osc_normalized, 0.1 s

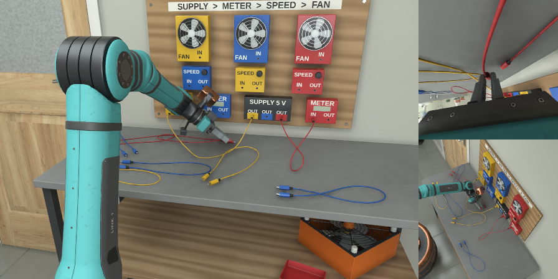R 799 141 39, 47 -59 -66, 78 62 0, 12. Camera -182 -471 499, 76 53 -37, 57 -82 -2

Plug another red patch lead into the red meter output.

[-0.006, -0.102, 0.109, 0.002, -0.006, 0.089, 1.00]
